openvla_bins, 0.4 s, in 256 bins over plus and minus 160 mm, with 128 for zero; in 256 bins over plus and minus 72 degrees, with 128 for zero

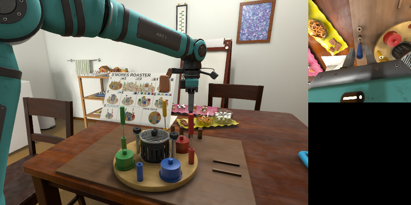R 154 17 713, 3 96 27, -19 27 -94, 30. Camera 359, -3 -96 -27

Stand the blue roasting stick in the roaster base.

128 128 128 128 128 128 23
